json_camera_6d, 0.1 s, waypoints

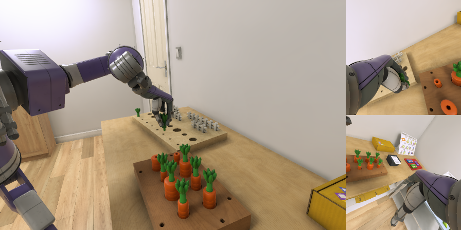R -308 22 321, 5 95 32, 83 13 -53, 96, tips 15 -12 123, 21 106 124, 4 106 125, -13 107 122. L -31 25 639, 6 94 34, -78 26 -58, 3, tips 16 -35 124, 23 -55 125, 5 -53 126, -10 -42 56. Base. Camera 391, -5 -94 -32
{"right": {"position": [-0.308, 0.022, 0.321], "rotation": [0.548, -0.296, 0.782, 0.835, 0.133, -0.534], "gripper": 0.096, "thumb": [0.015, -0.012, 0.123], "index": [0.021, 0.106, 0.124], "middle": [0.004, 0.106, 0.125], "ring": [-0.013, 0.107, 0.122]}, "left": {"position": [-0.031, 0.025, 0.639], "rotation": [0.627, 0.228, -0.745, -0.777, 0.256, -0.575], "gripper": 0.003, "thumb": [0.016, -0.035, 0.124], "index": [0.023, -0.055, 0.125], "middle": [0.005, -0.053, 0.126], "ring": [-0.010, -0.042, 0.056]}, "base": [0.000, 0.000, 0.000]}

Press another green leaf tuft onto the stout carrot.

{"right": {"position": [-0.308, 0.023, 0.321], "rotation": [0.547, -0.298, 0.782, 0.835, 0.134, -0.534], "gripper": 0.096, "thumb": [0.015, -0.012, 0.123], "index": [0.021, 0.106, 0.124], "middle": [0.004, 0.106, 0.125], "ring": [-0.013, 0.107, 0.122]}, "left": {"position": [-0.040, 0.031, 0.602], "rotation": [0.641, 0.216, -0.736, -0.765, 0.248, -0.594], "gripper": 0.000, "thumb": [0.016, -0.048, 0.120], "index": [0.022, -0.047, 0.123], "middle": [0.005, -0.047, 0.122], "ring": [-0.010, -0.043, 0.055]}, "base": [0.000, 0.000, 0.001]}
